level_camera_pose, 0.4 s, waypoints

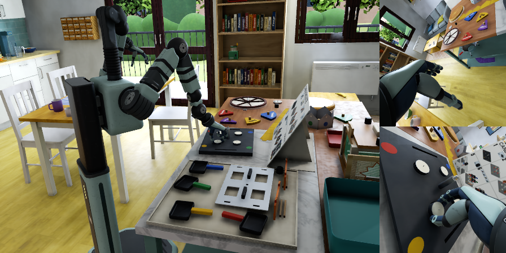R 104 633 1432, 0 100 0, 95 0 31, 32, tips 13 14 105, 20 59 105, 6 59 105, -8 36 47. L -318 317 1913, 0 100 0, -86 0 -52, 81, tips 13 10 103, 18 -89 104, 3 -89 105, -11 -90 102. Base. Camera 1518, -2 36 93, 100 5 0
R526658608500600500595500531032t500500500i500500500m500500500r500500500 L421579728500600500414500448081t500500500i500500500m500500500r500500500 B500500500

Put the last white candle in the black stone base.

R526658608500600501595500531039t500496500i500504500m500505500
